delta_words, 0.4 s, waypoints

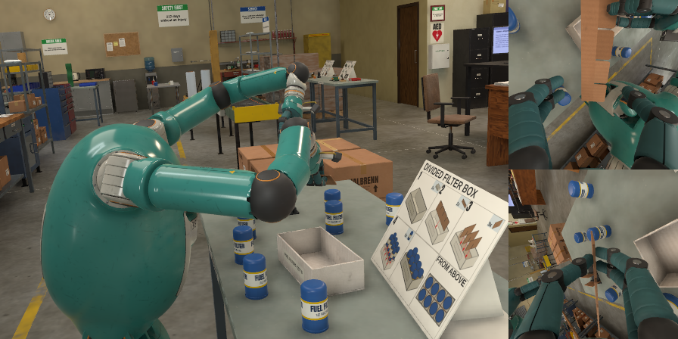R 154 345 1364, 30 63 72, -23 78 -58, 0, tips 0 -6 145, 12 9 146, -12 9 146. L 76 281 1491, -21 83 -52, -32 -56 -76, 85, tips 0 52 145, 12 -51 147, -12 -51 147. Base. Camera 576, -2 23 97, 100 7 0

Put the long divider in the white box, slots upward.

R left 1 near 1t500510496i500493497m500492497 L right 0 open 1t500501500i500499499m500500500 B498456522
